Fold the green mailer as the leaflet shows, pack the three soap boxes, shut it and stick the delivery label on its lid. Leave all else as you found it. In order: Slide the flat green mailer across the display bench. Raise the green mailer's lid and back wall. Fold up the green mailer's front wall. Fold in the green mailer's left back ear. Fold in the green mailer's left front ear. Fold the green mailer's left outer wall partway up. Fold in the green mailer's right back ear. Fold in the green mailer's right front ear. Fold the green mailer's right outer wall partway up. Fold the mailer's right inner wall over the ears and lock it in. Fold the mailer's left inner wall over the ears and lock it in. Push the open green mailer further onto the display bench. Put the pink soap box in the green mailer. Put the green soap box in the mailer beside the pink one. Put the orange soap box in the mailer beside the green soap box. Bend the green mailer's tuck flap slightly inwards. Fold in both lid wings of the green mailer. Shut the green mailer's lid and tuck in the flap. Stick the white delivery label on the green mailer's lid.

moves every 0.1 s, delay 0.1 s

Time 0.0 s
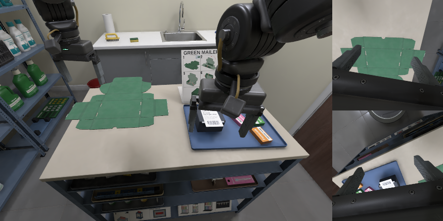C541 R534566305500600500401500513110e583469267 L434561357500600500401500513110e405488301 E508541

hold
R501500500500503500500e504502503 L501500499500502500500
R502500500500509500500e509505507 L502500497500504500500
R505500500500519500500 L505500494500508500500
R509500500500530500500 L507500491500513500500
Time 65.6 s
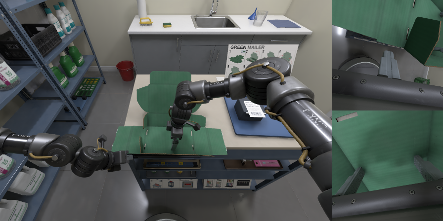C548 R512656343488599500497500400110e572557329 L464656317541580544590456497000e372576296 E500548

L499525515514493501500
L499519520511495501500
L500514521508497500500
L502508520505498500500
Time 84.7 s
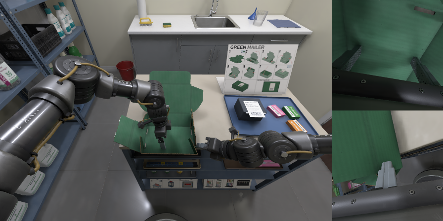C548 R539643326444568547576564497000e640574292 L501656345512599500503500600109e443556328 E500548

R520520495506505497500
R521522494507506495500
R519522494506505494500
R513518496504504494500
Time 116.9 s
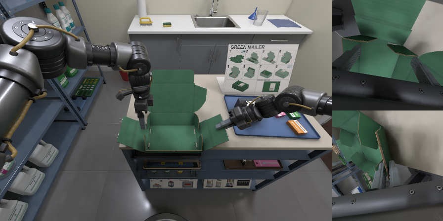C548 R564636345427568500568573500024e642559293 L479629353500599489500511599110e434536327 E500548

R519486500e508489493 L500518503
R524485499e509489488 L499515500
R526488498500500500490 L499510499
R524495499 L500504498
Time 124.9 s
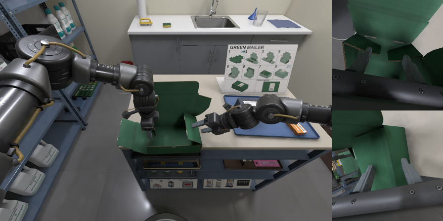C548 R539638346438574527577563503058e635565300 L485640345501600503499497600067e432543328 E500548

R490504504504503490500
R494503503503501493500
R497503502501501496500
hold
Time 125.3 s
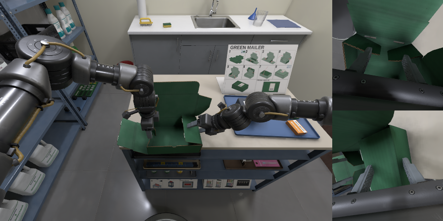C548 R536639346448579533584554503064e629563306 L485640345501600503499497600067e432543328 E500548

hold
hold
R498502502500500498500e495495505
R498503502500500495497
R498504502501500491500
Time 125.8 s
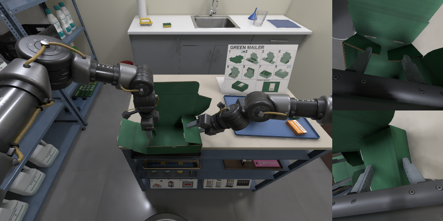C548 R536639347450580533585552503064e627561308 L485640345501600503499497600067e432543328 E500548

R498505503501500488495
R498507503502500484500
R498507503503501482496
R498509503504501480500
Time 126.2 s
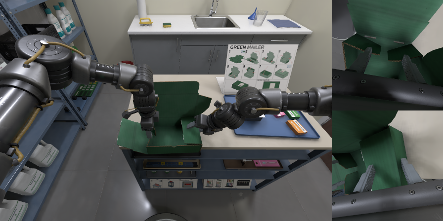C548 R536640347461586534592540503058e620558313 L485640345501600503499497600067e432543328 E500548

R498509503504500481496
R499511503504500481500
R499512503504501483496
R501513504505501486500
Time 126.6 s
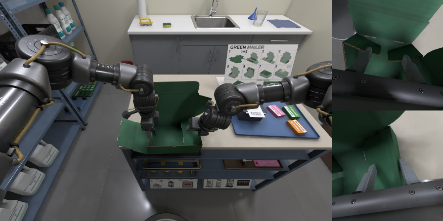C548 R537643347487591540599512504048e599553324 L485640345501600503499497600067e432543328 E500548

R500515506506500490495
R501517507506500495500
R500519508506500498496
R501518508
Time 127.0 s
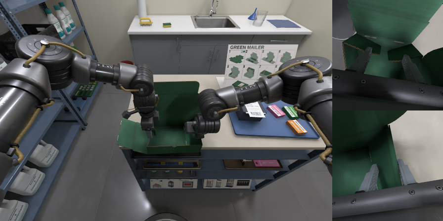C548 R537647349498588547600500504043e592555326 L485640345501600503499497600067e432543328 E500548

R500516508502500500500 L497511499
R501512507 L498511499
R502508505500500501485
R505504504500500502500
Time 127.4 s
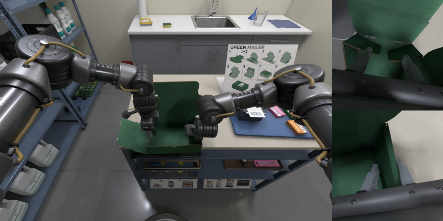C548 R538652351498587550600500504039e592560325 L485640345501600503499497600068e432543328 E500548

R504502503500500504490e515499496
R507502503500500505490
R509502503500501505490
R509502503500501503490
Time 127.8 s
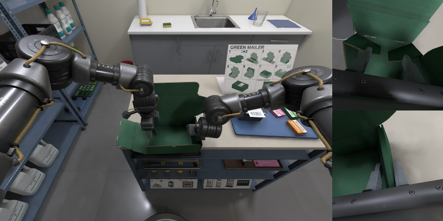C548 R540652351492586550600507504021e601560323 L485640345501600503499497600067e433543328 E500548

R507501503500500501490
R505502503500500500492
R503502503500500499493
R503503503500501497493
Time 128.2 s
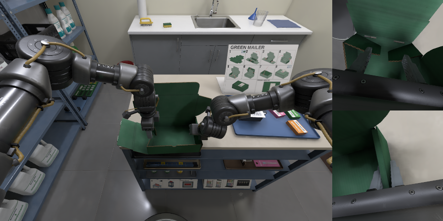C548 R541652351490586550599509504014e603560322 L485640345501600503499497600067e433543328 E500548

R502503503500501495493
R502504503500501494500
R501505503500500494500
R501505503500500496495
